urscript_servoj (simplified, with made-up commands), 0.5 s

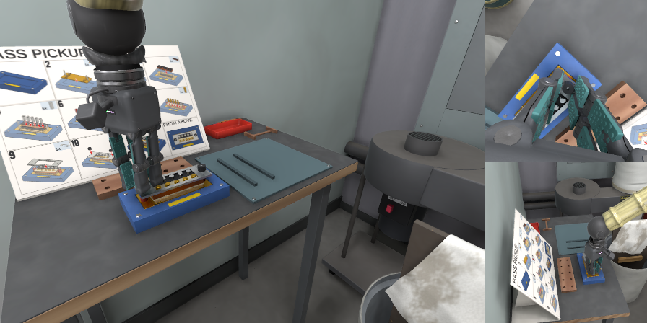R joints 140 -10 -14 91 20 -52 63, 814 -253 66, 0 -1 -100, 98 18 0, 20. Torso joints 499. Camera 455 -71 274, 55 -71 -44, -79 -62 1
servoj([2.4435, -0.1708, -0.2403, 1.5906, 0.3463, -0.9162, 1.0934])
rq_move(210)
set_torso([0.499])

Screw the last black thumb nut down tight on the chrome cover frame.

servoj([2.4690, 0.0459, -0.0039, 1.5862, -0.0530, -0.8885, 0.2060])
